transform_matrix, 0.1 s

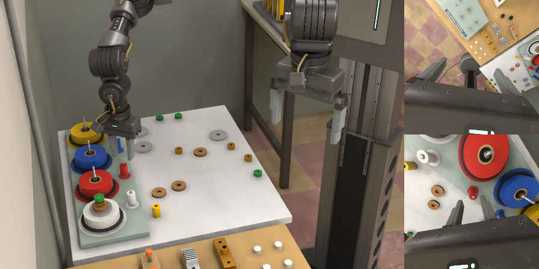R 489 -466 100, 0 0 -100, 27 -96 0, 38. L 603 141 468, 0 0 -100, 0 -100 0, 110. Base. Camera 1431 542 1041, -66 -51 -54, -60 80 -3
right matrix: 0.964 0.266 0.000 0.489 0.266 -0.964 -0.001 -0.466 0.000 0.001 -1.000 0.100; gripper: 0.038
left matrix: 1.000 0.000 0.000 0.603 0.000 -1.000 0.000 0.141 0.000 0.000 -1.000 0.468; gripper: 0.110
base: 0.000 0.000 0.000

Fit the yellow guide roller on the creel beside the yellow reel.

right matrix: 0.982 0.190 0.000 0.502 0.190 -0.982 -0.001 -0.430 0.000 0.001 -1.000 0.123
left matrix: 1.000 0.000 0.000 0.603 0.000 -1.000 0.000 0.142 0.000 0.000 -1.000 0.468
